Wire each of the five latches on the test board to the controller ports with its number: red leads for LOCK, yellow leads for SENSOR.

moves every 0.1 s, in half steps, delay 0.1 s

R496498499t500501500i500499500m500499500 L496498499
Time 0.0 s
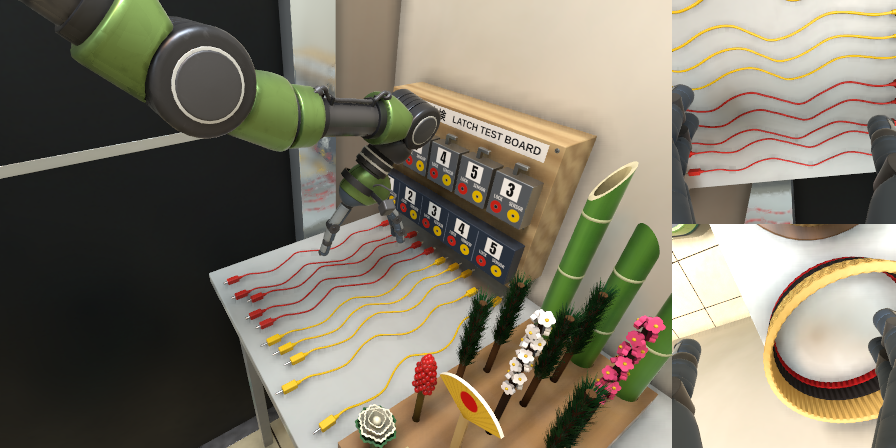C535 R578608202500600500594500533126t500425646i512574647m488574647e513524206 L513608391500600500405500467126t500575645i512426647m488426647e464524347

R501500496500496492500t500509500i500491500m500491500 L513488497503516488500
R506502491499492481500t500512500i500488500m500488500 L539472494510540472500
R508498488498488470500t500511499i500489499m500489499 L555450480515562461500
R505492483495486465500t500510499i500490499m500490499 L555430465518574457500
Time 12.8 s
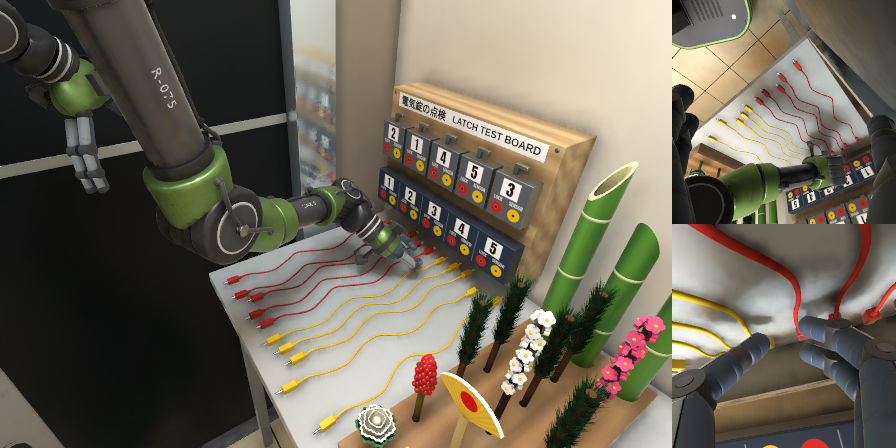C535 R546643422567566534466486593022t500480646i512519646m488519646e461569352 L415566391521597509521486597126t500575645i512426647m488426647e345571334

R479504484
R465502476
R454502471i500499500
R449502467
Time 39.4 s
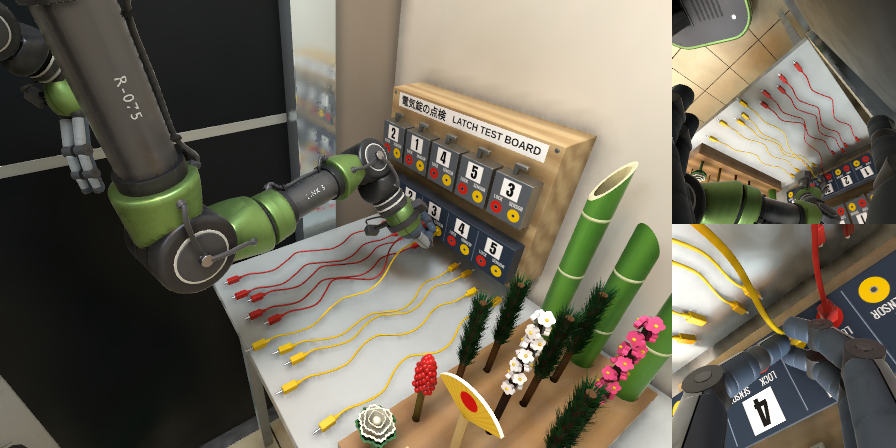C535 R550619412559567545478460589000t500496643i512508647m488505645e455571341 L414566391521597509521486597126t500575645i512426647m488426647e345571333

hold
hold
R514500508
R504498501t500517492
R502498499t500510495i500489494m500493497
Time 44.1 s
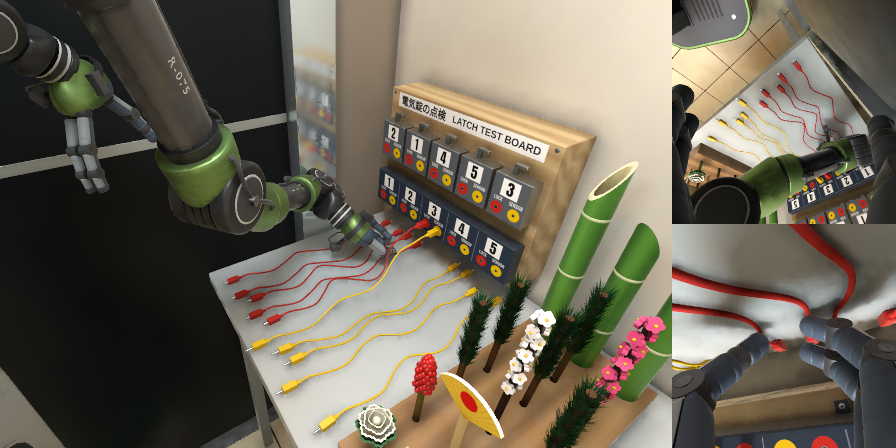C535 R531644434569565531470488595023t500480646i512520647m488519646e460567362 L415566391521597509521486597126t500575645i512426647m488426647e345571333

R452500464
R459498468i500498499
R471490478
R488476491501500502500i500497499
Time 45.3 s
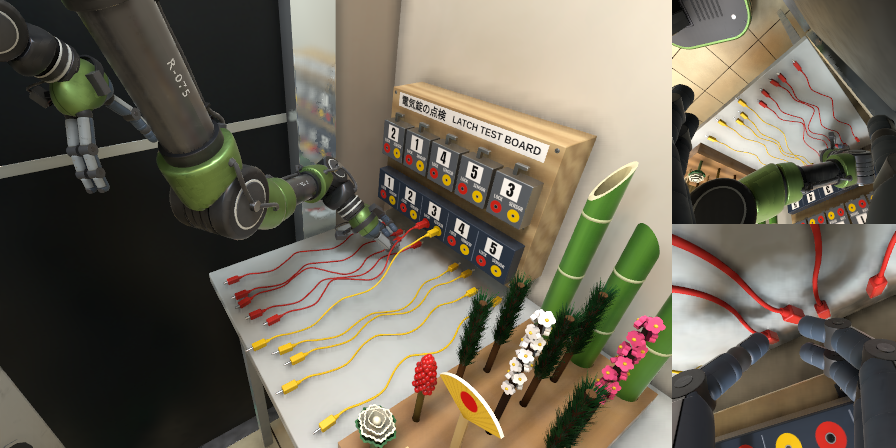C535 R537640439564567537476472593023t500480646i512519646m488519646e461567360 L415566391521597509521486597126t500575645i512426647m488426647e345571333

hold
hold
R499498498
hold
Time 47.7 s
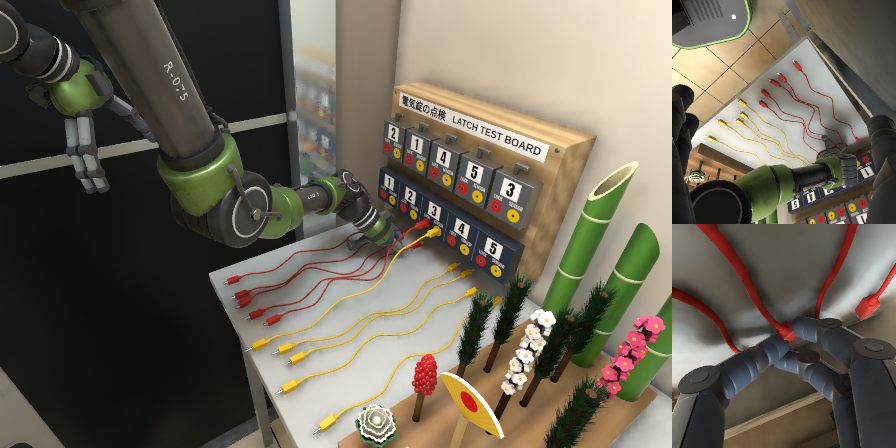C535 R539645441552567553455469583000t500495642i512513647m488497641e463568358 L415566391521597509521486597126t500575645i512426647m488426647e345571333

Rt500526482i500467481m500485490
Rt500522487i500470484m500488493
Rt500517491i500474488m500492496
Rt500512495i500479490m500496498
Rt500506497i500489496m500498499
Rt500501499i500499500m500499499
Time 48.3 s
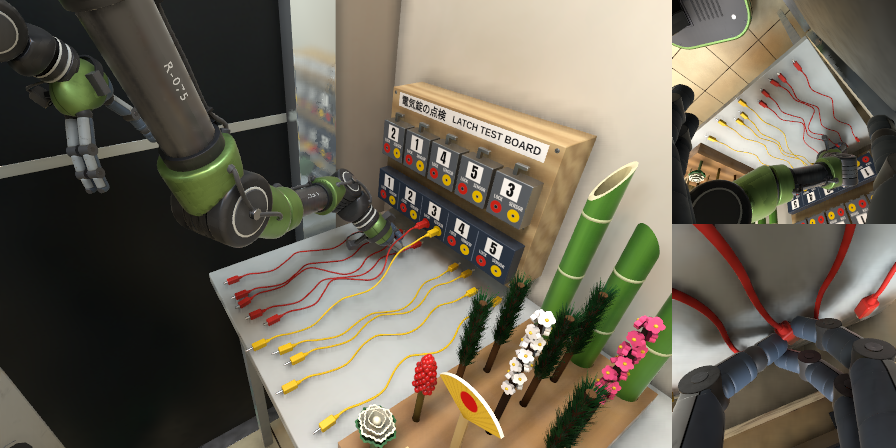C535 R539645441552567553455469583000t500493643i512513647m488499642e463568358 L415566391521597509521486597126t500575645i512426647m488426647e345571333

Rt500500499i500501500m500500499
Rt500499499i500503500m500502499
Rt500498499i500503499m500503499
Rt500493501i500506499m500512502
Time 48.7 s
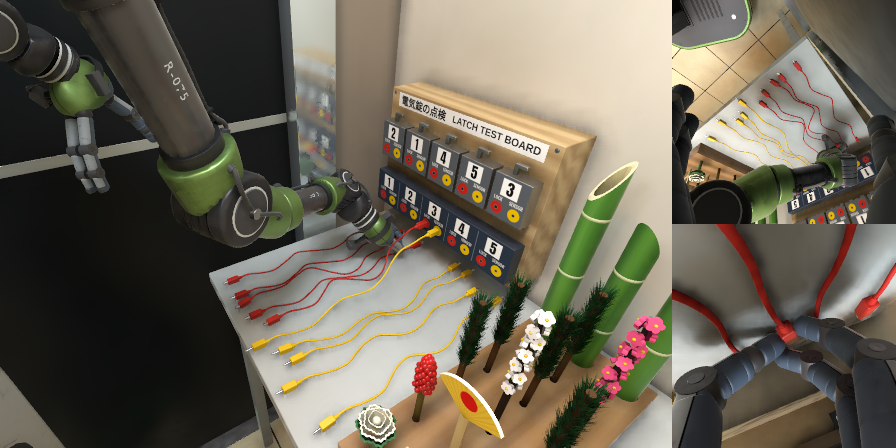C535 R539645441551567553455469584000t500492643i512516647m488500642e463568358 L415566391521597509521486597126t500575645i512426647m488426647e345571333

Rt500491502m500515504
Rt500492502i500502500m500514504
R499496498t500494502i500499500m500509503
Rt500494502m500505502
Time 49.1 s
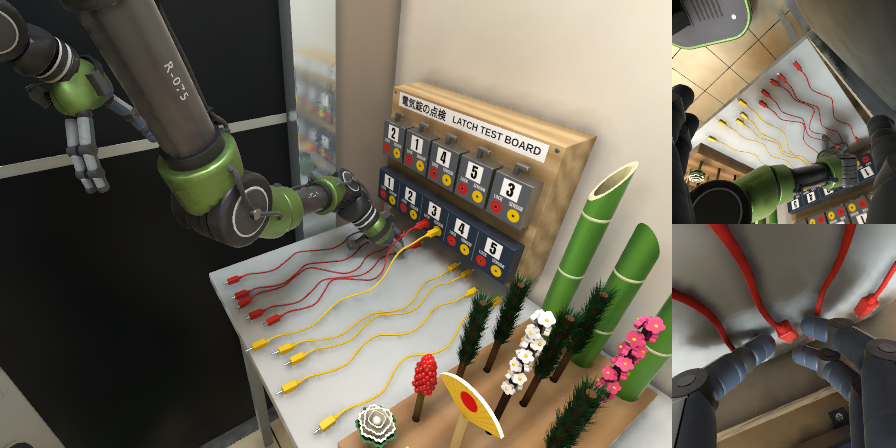C535 R539645442552567553455469583016t500484644i512521647m488514645e463568358 L415566391521597509521486597126t500575645i512426647m488426647e345571333

Rt500494502m500503501
Rt500494502
R499496498t500494502
R499490498m500501500
R495482495t500495501
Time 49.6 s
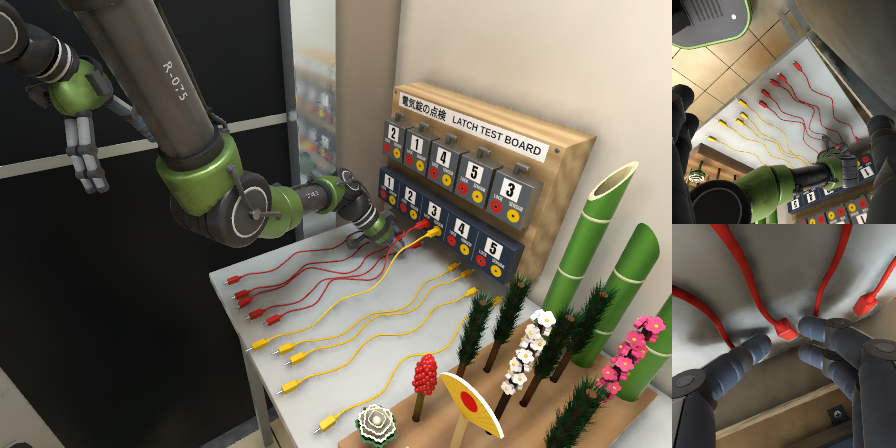C535 R539644442552567553455469583021t500481645i512519647m488518647e463568357 L415566391521597509521486597126t500575645i512426647m488426647e345571333

R492472490
R489472489t500501499
Rt500503499
hold
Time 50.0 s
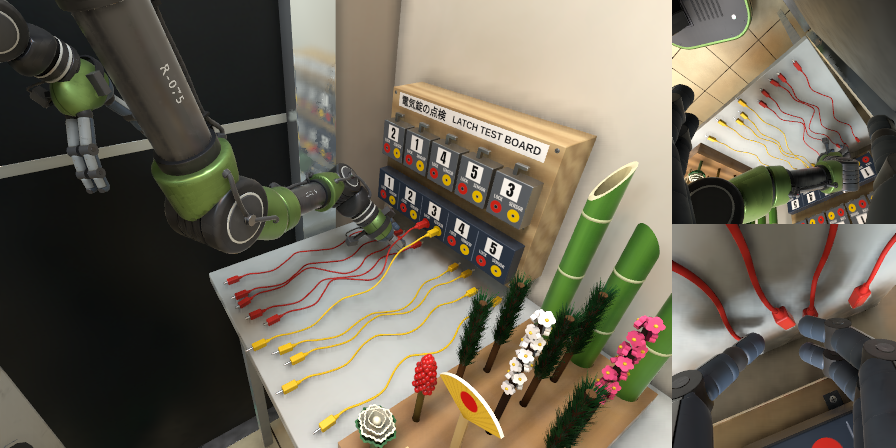C535 R538641440551567553455469584026t500477646i512519647m488519647e461569355 L415566391521597509521487597126t500575645i512426647m488426647e345571334

Rt500502500
hold
hold
R503506505502504501500t500502499i500498499m500498499
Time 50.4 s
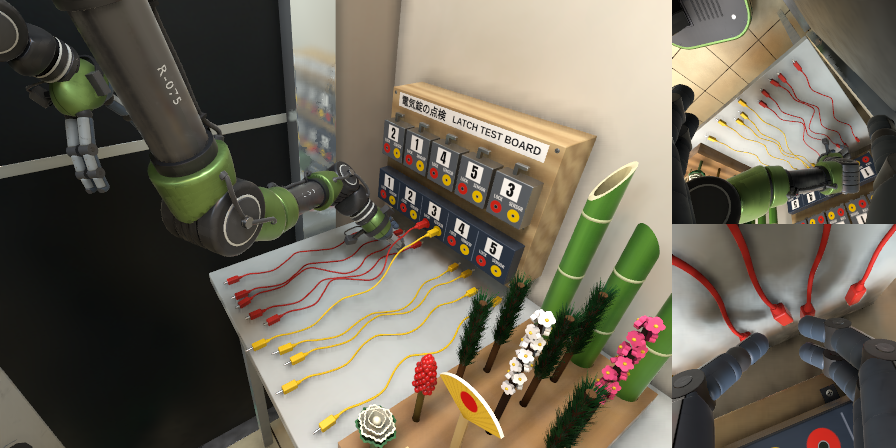C535 R538640440552567553455469584023t500480646i512519647m488519647e461569354 L415566391521597509521487597126t500575645i512426647m488426647e345571333

R508514510502508501500t500507498i500495499m500494499
R507520512t500503499i500498500m500498500
R506520510501504498500t500511496i500492497m500492497
R501518502t500500501i500499501m500498501
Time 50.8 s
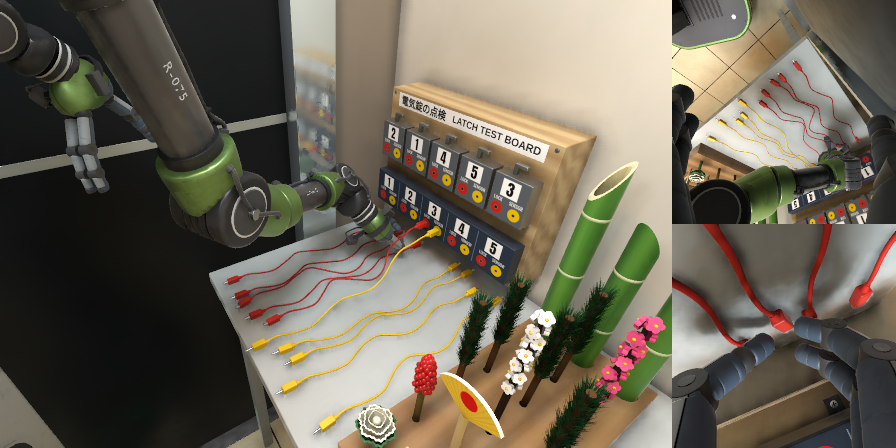C535 R539643442553567552458468585015t500484644i512516646m488515646e462568357 L415566391521597509521486597126t500575645i512426647m488426647e345571333

R500510500t500501502i500498501m500497501
Rt500495503i500499502
Ri500496500m500496500
Ri500495500m500495500
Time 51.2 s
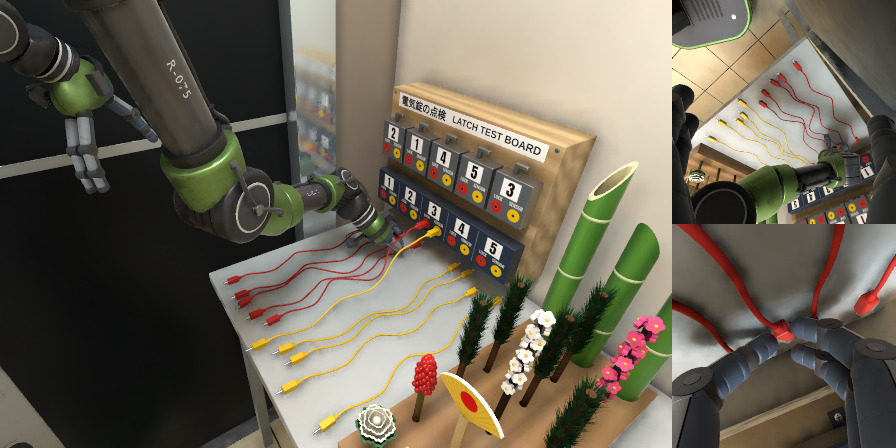C535 R539645442554566552458468585010t500486645i512513647m488512647e463567359 L415566391521597509521486597126t500575645i512426647m488426647e345571333

Rt500497500i500495500m500495500
Ri500499500m500495500
Rt500505498i500495498m500496498
Rt500520491i500485493m500487493
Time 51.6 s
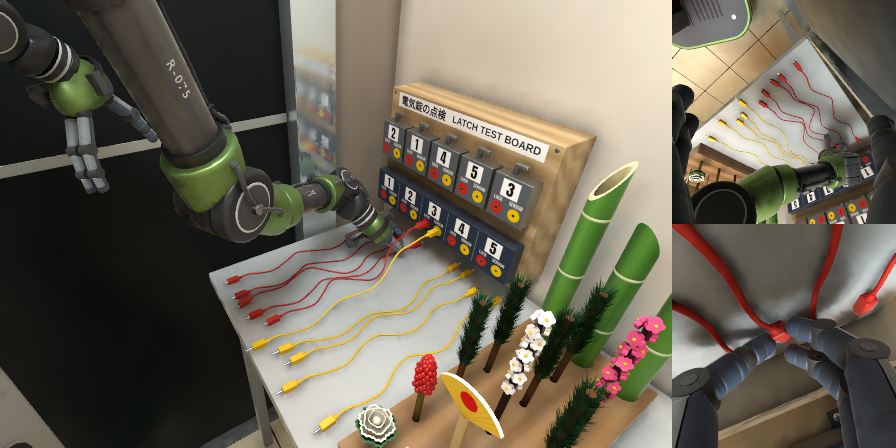C535 R539644443554566552458468585006t500485645i512510647m488506647e463567359 L415566391521597509521486597126t500575645i512426647m488426647e345571333

Rt500531482i500475487m500478487
Rt500530480i500470482m500479486
R499498498t500527483i500468481m500483489
Rt500525485m500485491
